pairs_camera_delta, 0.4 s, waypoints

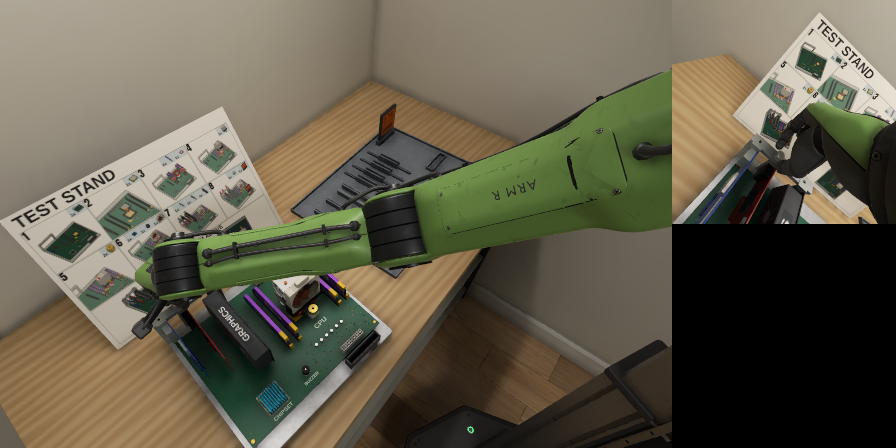R -286 136 685, 3 59 80, -81 -45 36, 7, tips 8 31 125, 23 61 126, 6 45 69, -10 41 62. Base. Camera 730, 0 -63 -78

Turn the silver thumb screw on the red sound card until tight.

position x=+0 y=+0 z=+0 rotation rx=+0.1 ry=+0.0 rz=+0.1 grip=-7 thumb thumb_x=+4 thumb_y=+16 thumb_z=-2 index index_x=-1 index_y=-16 index_z=-4 middle middle_x=+0 middle_y=+0 middle_z=-1 ring ring_x=+0 ring_y=+0 ring_z=+0 | base forward=+0 left=+0 turn_left=+0.0
